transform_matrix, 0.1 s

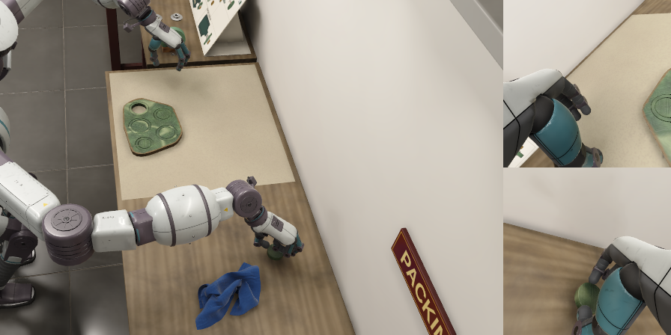R 927 -600 35, 1 -2 -100, 87 -49 1, 26, tips 25 25 134, 25 89 136, 9 55 84. L 725 180 121, 1 0 -100, -94 34 -1, 62, tips 21 -17 153, 30 -99 155, 6 -99 155. Base. Camera 490 -1455 1456, 23 62 -75, 97 -24 10
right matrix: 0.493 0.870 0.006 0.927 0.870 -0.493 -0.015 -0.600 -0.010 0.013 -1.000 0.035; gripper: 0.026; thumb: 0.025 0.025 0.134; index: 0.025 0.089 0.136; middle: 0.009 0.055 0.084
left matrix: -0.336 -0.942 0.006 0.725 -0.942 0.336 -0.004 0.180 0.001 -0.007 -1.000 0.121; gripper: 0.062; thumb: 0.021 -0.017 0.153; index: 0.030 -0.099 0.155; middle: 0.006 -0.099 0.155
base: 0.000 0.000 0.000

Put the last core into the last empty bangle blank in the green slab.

right matrix: 0.414 0.910 0.001 0.904 0.910 -0.414 -0.007 -0.550 -0.006 0.004 -1.000 0.043; gripper: 0.011; thumb: 0.025 0.035 0.131; index: 0.027 0.077 0.131; middle: 0.009 0.055 0.081
left matrix: -0.336 -0.942 0.007 0.725 -0.942 0.336 -0.003 0.180 0.001 -0.007 -1.000 0.121; thumb: 0.021 -0.016 0.153; middle: 0.006 -0.100 0.155
